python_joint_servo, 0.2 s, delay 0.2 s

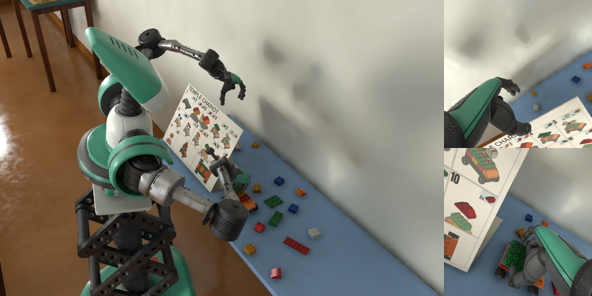R joints 81 47 -102 126 33 -59 83, 411 -27 68, -6 15 -99, 96 28 -1, 36, tips 15 12 112, 15 81 112, 6 45 62, -10 43 56, -22 42 51. L joints 125 61 -97 125 75 -92 80, 459 199 332, -1 0 -100, -95 -31 1, 73, tips 15 -3 124, 24 -91 125, 7 -91 125, -10 -41 66, -22 -40 59. Torso joints 245. Base. Camera -26 -1215 1285, 24 74 -63, 96 -28 3
right.servo_j([1.420, 0.812, -1.772, 2.193, 0.570, -1.032, 1.445])
right.gripper.move(0.036)
right.move_thumb(0.015, 0.012, 0.112)
right.move_index(0.015, 0.081, 0.112)
right.move_middle(0.006, 0.045, 0.062)
right.move_ring(-0.010, 0.043, 0.056)
right.move_little(-0.022, 0.042, 0.051)
left.servo_j([2.184, 1.066, -1.687, 2.189, 1.314, -1.598, 1.401])
left.gripper.move(0.073)
left.move_thumb(0.015, -0.003, 0.124)
left.move_index(0.024, -0.091, 0.125)
left.move_middle(0.007, -0.091, 0.125)
left.move_ring(-0.010, -0.041, 0.066)
left.move_little(-0.022, -0.040, 0.059)
torso.move(0.245)
base.move(0.000, 0.000, 0.000)

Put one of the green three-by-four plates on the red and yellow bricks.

right.servo_j([1.411, 0.812, -1.773, 2.174, 0.582, -1.008, 1.435])
right.gripper.move(0.021)
right.move_thumb(0.015, 0.019, 0.111)
right.move_index(0.016, 0.074, 0.110)
right.move_ring(-0.010, 0.043, 0.055)
right.move_little(-0.021, 0.041, 0.051)
left.move_ring(-0.010, -0.041, 0.065)
left.move_little(-0.021, -0.040, 0.058)
